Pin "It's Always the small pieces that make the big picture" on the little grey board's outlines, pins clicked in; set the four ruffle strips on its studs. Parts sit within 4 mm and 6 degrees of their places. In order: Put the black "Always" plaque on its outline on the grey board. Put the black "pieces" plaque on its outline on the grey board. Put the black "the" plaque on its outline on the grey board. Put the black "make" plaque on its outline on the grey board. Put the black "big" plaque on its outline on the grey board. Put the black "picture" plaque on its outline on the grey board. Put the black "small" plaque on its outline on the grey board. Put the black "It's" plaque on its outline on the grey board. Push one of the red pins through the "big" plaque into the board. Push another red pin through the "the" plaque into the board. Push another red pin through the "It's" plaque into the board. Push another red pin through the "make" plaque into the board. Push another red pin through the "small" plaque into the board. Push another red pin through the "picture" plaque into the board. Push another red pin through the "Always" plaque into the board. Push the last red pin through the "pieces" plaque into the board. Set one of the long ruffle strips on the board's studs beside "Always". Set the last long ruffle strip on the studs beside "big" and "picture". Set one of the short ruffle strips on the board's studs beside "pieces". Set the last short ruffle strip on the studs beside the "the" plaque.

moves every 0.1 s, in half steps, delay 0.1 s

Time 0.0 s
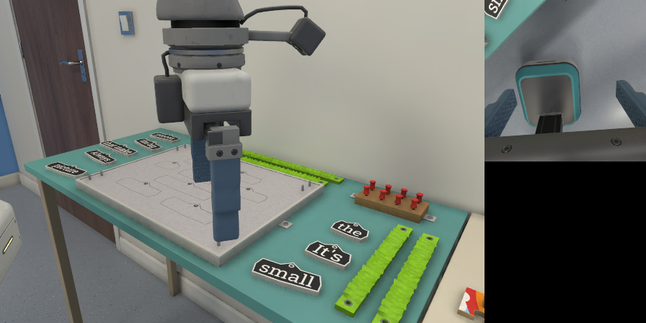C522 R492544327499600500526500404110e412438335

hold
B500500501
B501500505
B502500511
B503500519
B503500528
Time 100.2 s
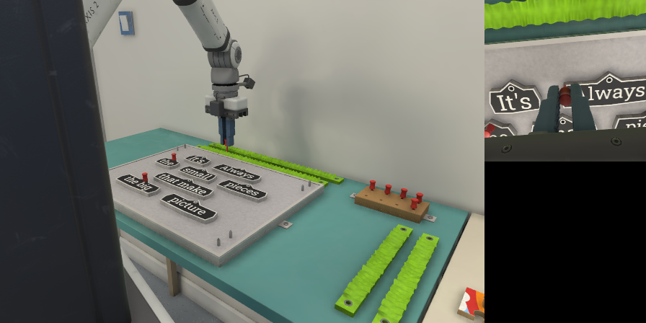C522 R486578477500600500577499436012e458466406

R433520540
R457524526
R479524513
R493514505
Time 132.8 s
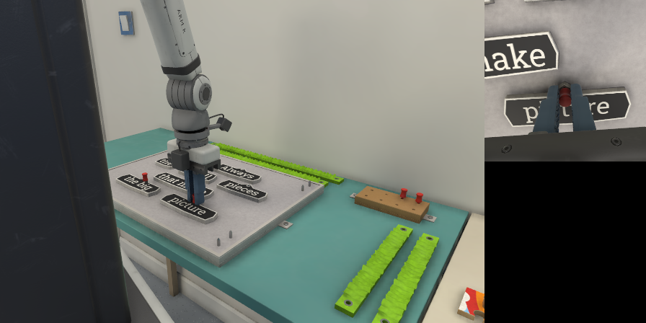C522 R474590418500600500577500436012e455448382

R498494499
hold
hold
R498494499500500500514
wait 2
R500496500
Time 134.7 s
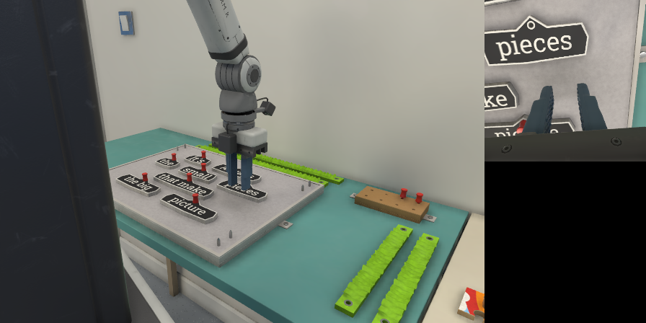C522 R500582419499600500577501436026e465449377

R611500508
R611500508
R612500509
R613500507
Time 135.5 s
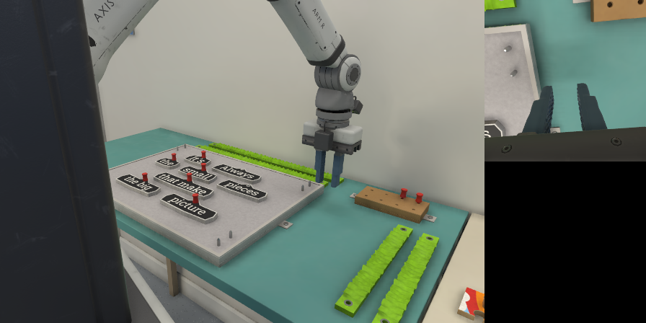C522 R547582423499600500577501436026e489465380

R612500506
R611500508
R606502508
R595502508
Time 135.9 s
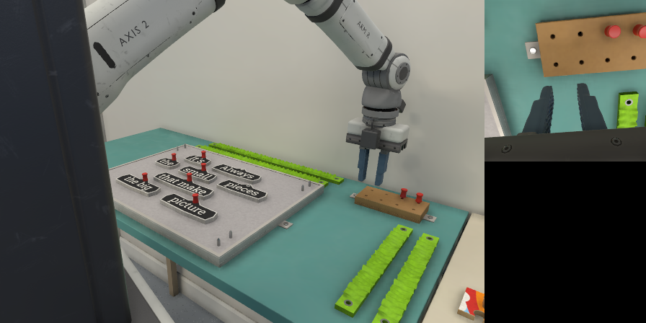C522 R571582425499600500577501436026e502479381

R573506505
R546510503
R524510502
hold
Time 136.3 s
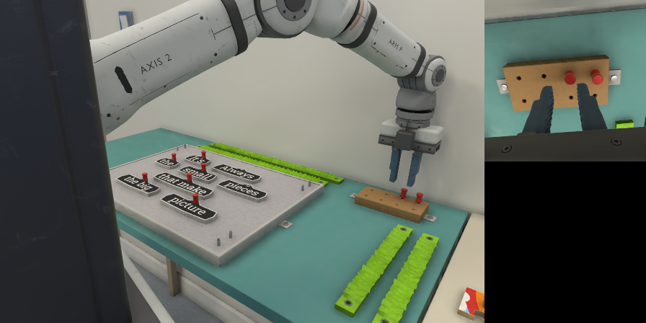C522 R587584426499600500577501436026e511494382

R502500501
hold
hold
R502514501
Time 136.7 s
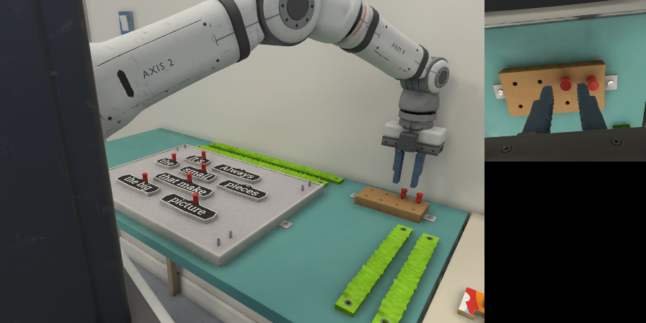C522 R588584426500600500577500436026e511496383

R503526502
R502530501
R502524501
R500518500
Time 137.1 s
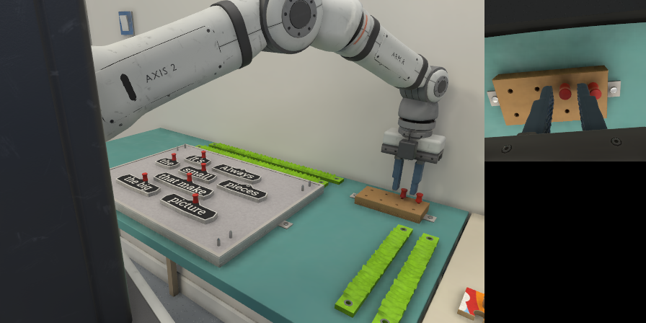C522 R589589426500600500577500436026e512498383

R500512500
R500506500
hold
hold
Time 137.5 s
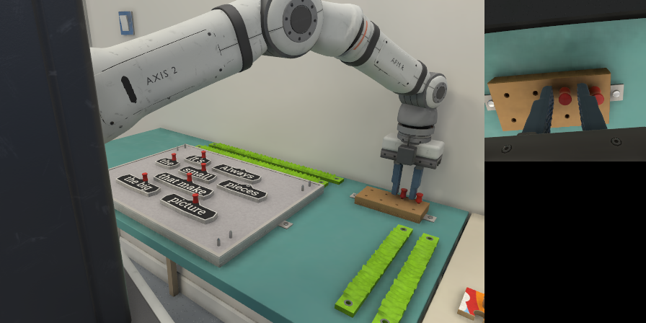C522 R589592426500600500577500436026e513500383

R500498500500500500474
hold
hold
hold
hold
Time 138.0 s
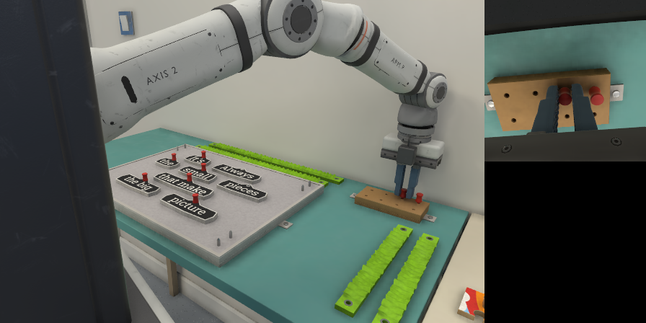C522 R589592426500600500577500436013e513500383

hold
R500496500
R500480500
R496462502
R479446509
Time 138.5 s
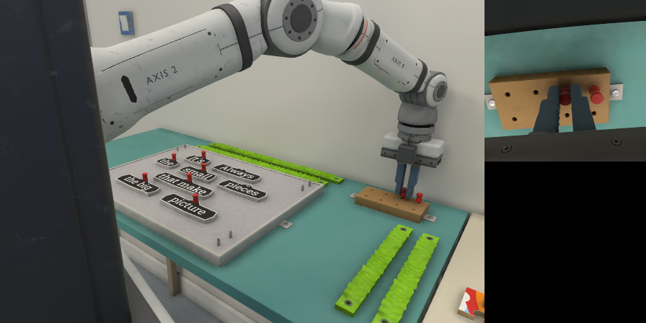C522 R589590426500600500577500436012e513499383

R455444518
R430456529
R409474538
R399488544
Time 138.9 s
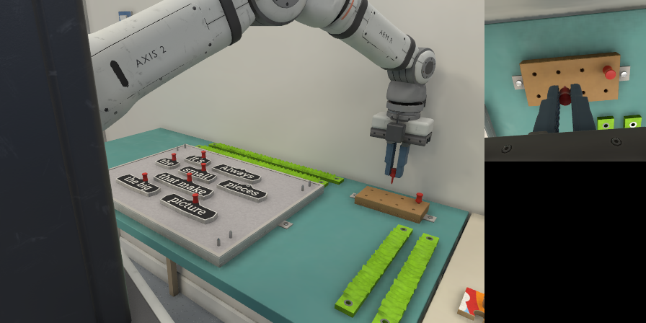C522 R580580430500600500577500436012e506488384

R397494543
R397500543
R399500544
R399500544
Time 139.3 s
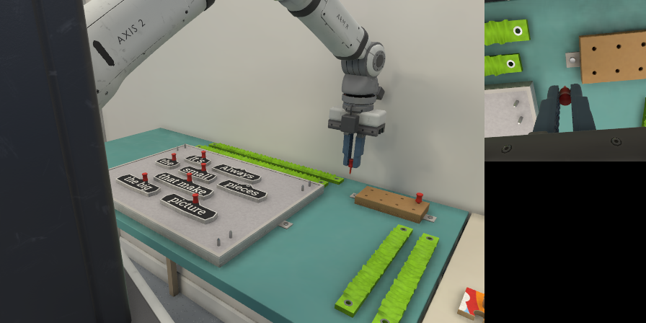C522 R559578439500600500577500436012e494475388

R397500543
R397500543
R397498543
R397500543
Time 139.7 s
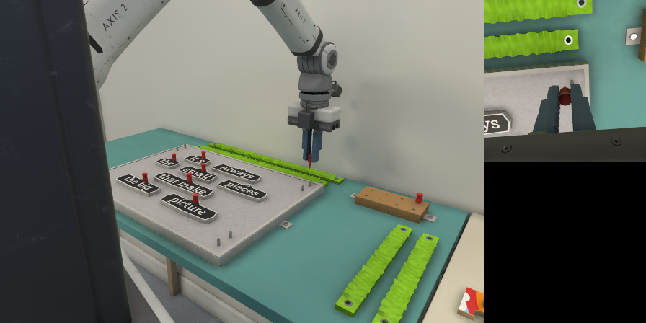C522 R537578448500600500577500436012e483468392

R397500543
R399502544
R400504542
R412512537
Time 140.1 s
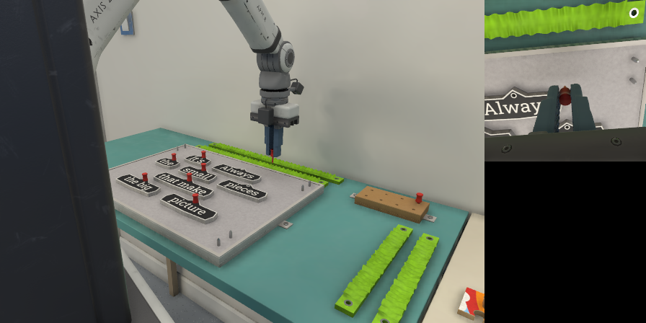C522 R515578457500600500577500436012e472464396

R427518532
R451524521
R475524511
R492514502
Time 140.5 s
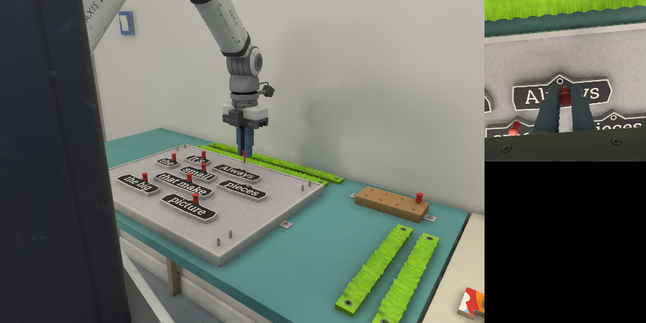C522 R500582463500600500577500436012e465464400

hold
hold
hold
R503506502
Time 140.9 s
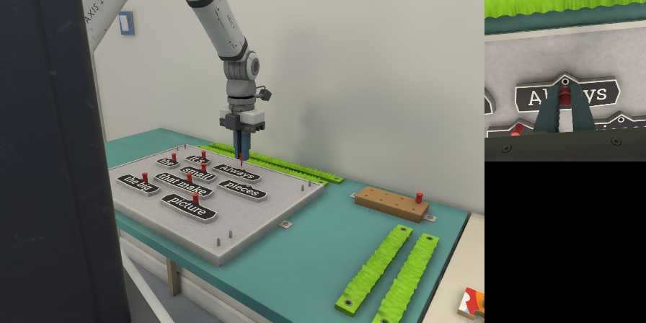C522 R499583463500600500577500436012e465465401

R503512502
R502518501
R500518500
R500518500
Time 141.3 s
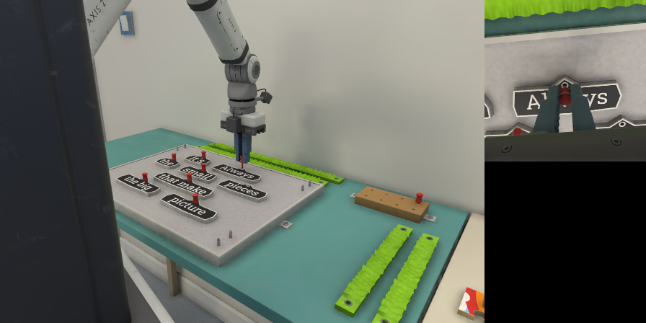C522 R499586464500600500577500436012e466466402

R500518500
R500522500
R500524500
R500522500
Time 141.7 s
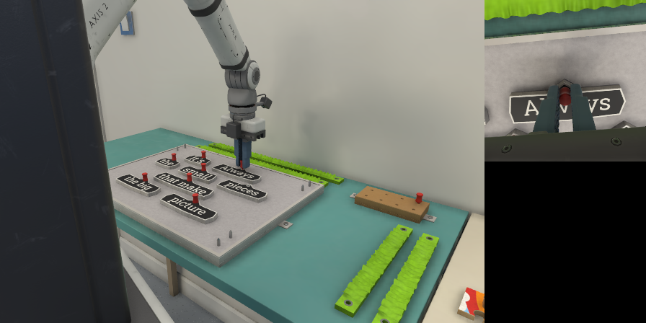C522 R499589464500600500577500436012e466468403

R500526500
R500522500
hold
R500516500
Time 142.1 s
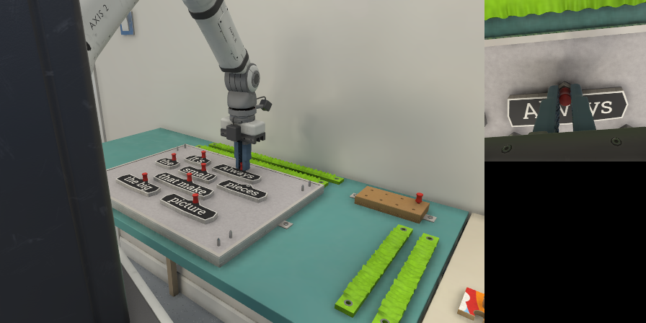C522 R499590464500600500577500436012e467468404

R500510500
R500504500
R500500500
R500498500
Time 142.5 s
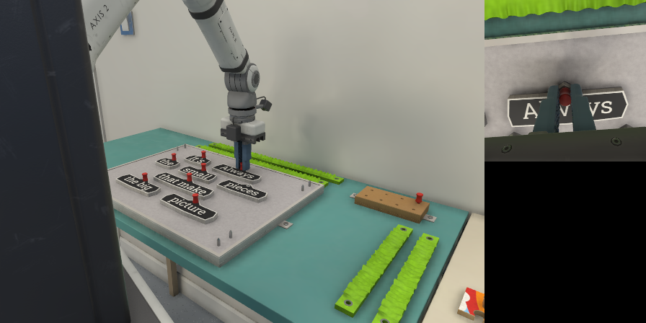C522 R499590464500600500577500436012e467468404

hold
hold
hold
R500498500500500500514
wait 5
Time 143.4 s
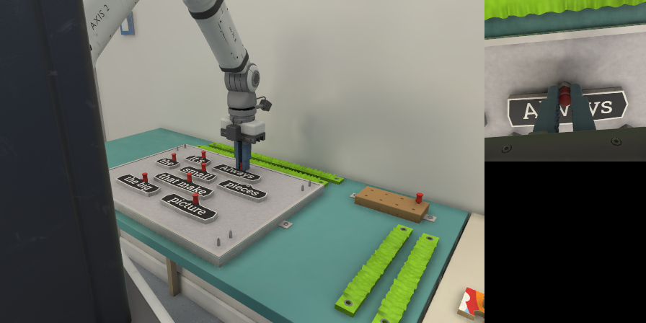C522 R499590464500600500577500436012e467468404

hold
hold
R500496500
R500480500
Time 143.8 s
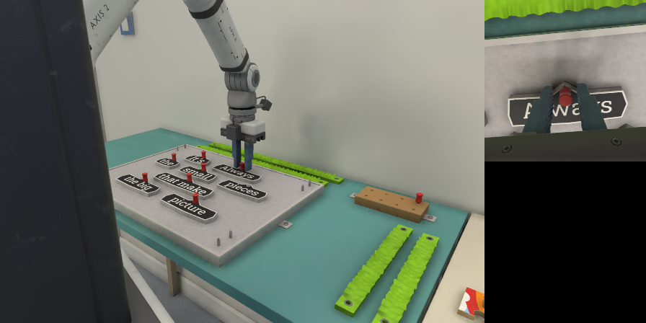C522 R499590464500600500577500436026e467468403

R506464497
R529462486
R557472473
R586486462
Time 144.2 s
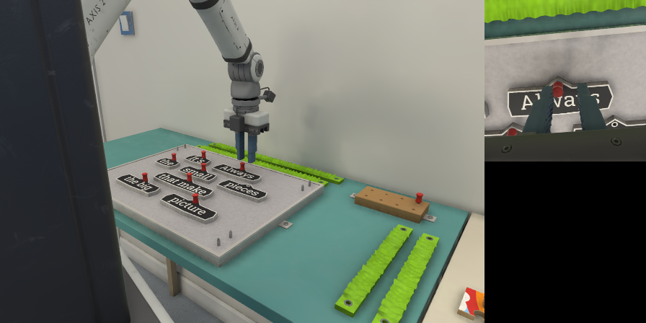C522 R503584462500600500577500436026e466465401

R599496455
R603500453
R604500451
R604500451
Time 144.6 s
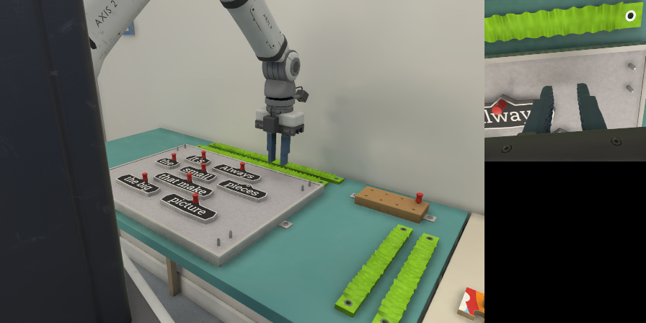C522 R523582453500600500577500436026e476466396

R606500452
R605500454
R603500453
R603500453
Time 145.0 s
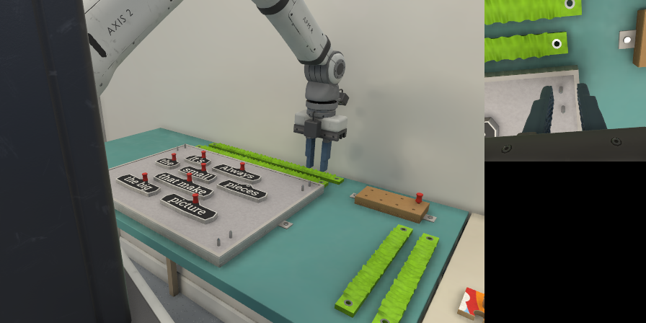C522 R546582443499600500577501436026e487471391

R605500454
R605500454
R603500453
R604500451
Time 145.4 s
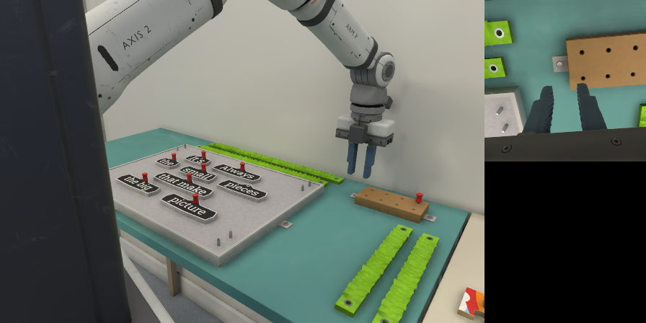C522 R568582433499600500577501436026e499479386

R603500453
R594502457
R580504465
R556508474
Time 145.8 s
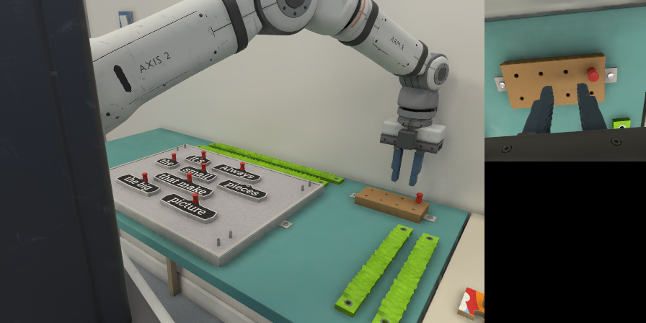C522 R588583423499600500577501436026e510492382

R534512485
R515508495
hold
hold
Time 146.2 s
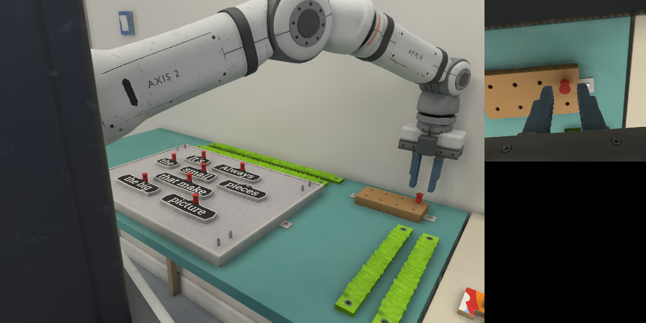C522 R595585421499600500577501436026e515501380

hold
R498512499
R497526498
R497530498
R498526499
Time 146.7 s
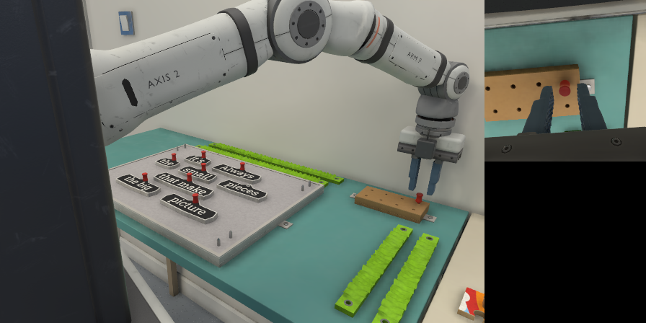C522 R595587420500600500577500436026e515502380

R500518500
R500512500
hold
hold
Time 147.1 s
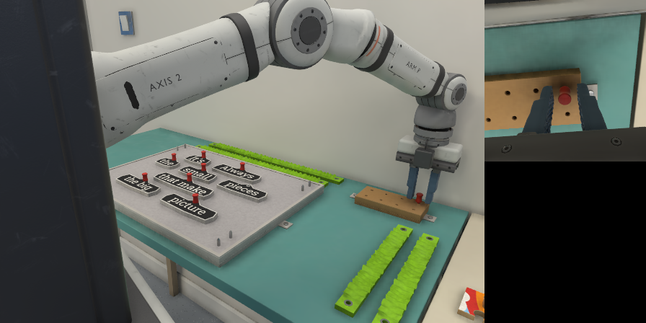C522 R595591420500600500577500436026e516503380

R500500500500500500474
hold
hold
hold
hold
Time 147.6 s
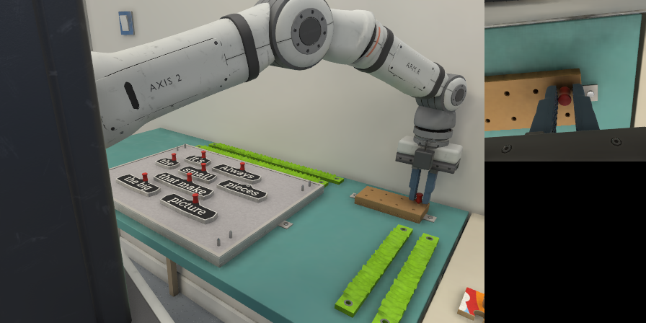C522 R595592420500600500577500436013e516503380

hold
R499496502
R499480502
R497462501
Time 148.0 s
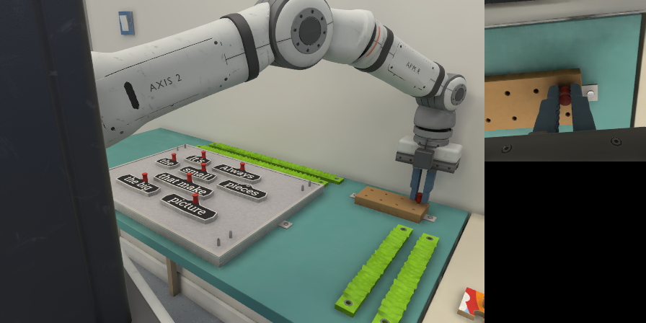C522 R594591420500600500577500436012e516503380

R479448504
R457444508
R429454515
R407472518
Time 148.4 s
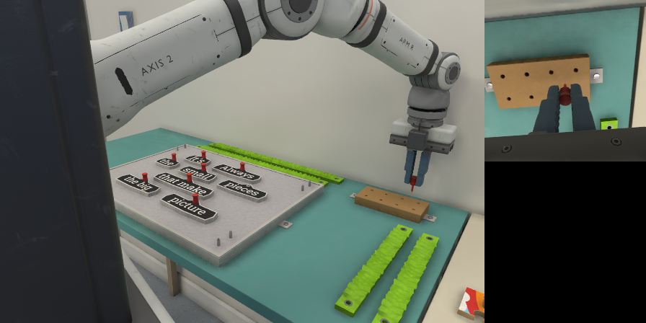C522 R588580422500600500577500436012e512494380

R396488521
R395494523
R396498521
R394498520
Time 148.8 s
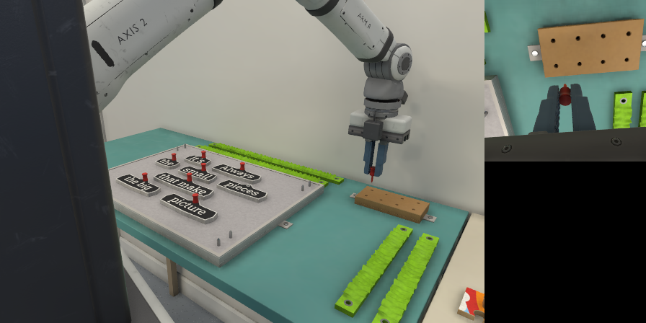C522 R567578426500600500577500436012e500476381

R394498520
R393500522
R395500523
R396500521
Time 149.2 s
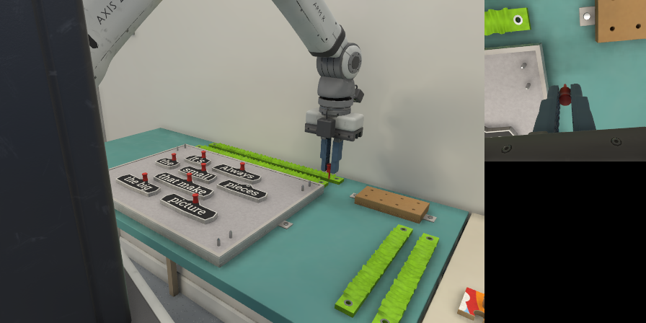C522 R544578430500600500577500436012e488465382

R394500520
R394500520
R395502523
R398506522
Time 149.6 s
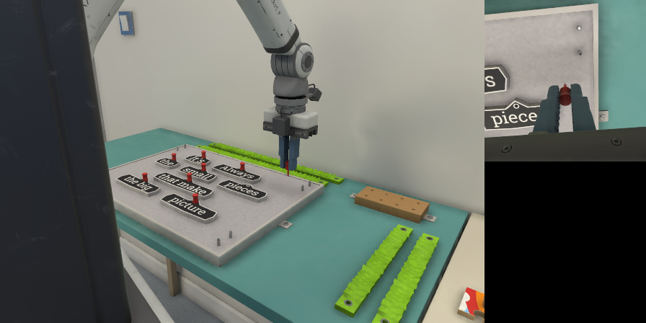C522 R522578434500600500577500436012e476458384

R408512519
R425518515
R451522509
R476524505
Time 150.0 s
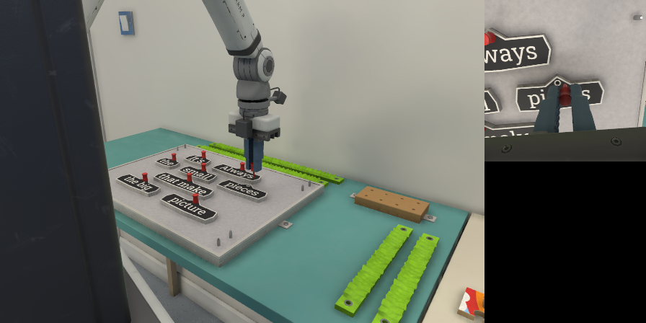C522 R504581438500600500577500436012e467454386

R493516501
hold
R500498500
hold
hold
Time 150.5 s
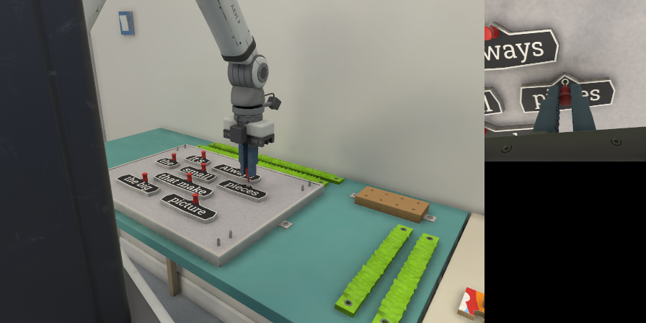C522 R502583438500600500577500436012e466455388

hold
R500506500
R500512500
R498518499
R498518499
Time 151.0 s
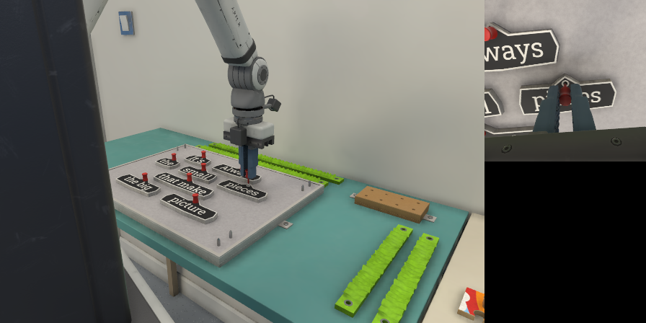C522 R502585438500600500577500436012e467456388

R500518500
R502518501
R500522500
R500526500
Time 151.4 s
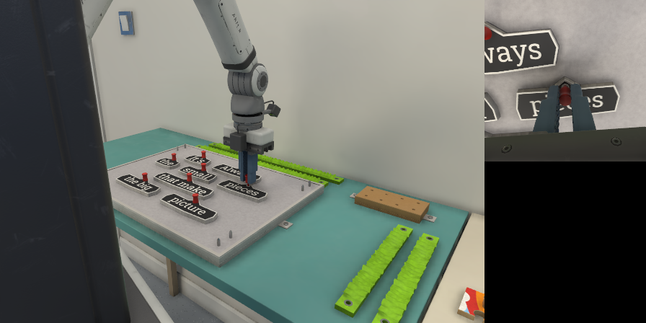C522 R502588438500600500577500436012e468457390

R500524500
R500526500
R500528500
R500524500
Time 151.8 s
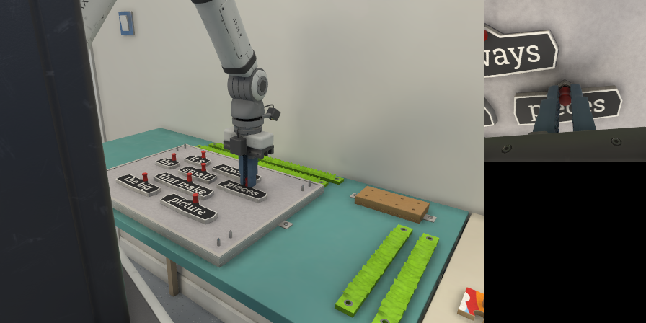C522 R502590438500600500577500436012e469459391

R498516499
R498510499
R498502499
R498498499
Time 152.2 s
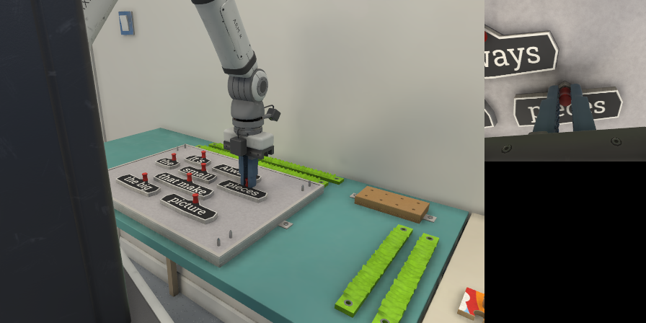C522 R502590438500600500577500436012e469459391

R498496499
hold
hold
R498496499499500502514
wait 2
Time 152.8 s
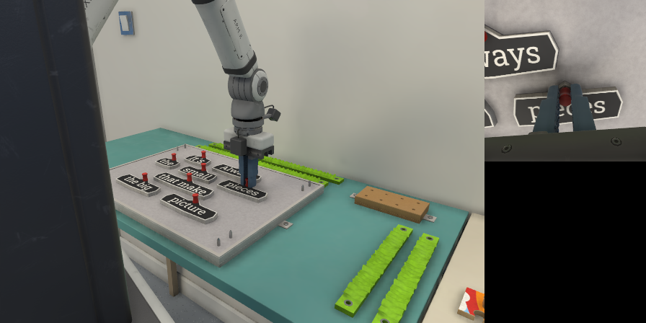C522 R502590438500600500577500436012e469459391

hold
hold
hold
R500490500
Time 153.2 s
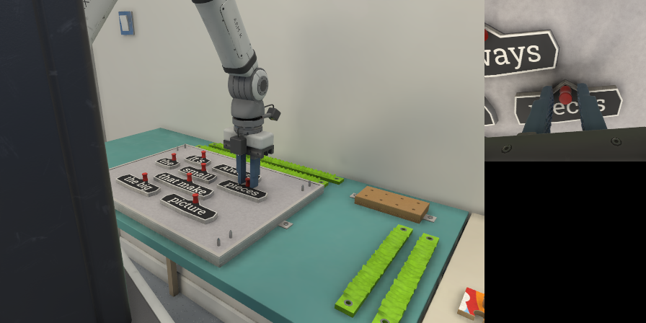C522 R502590438499600500577500436026e469458391

R500472500
R500462512500508500500
R503468532500522500500
R506482554500540500500
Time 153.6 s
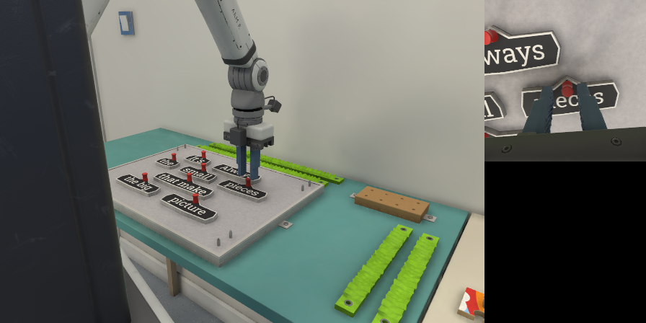C522 R502584440500600500574500433026e467456389

R505494567500556500500
R505498572500564500513
R504500574500566500500
R506500575500568500500
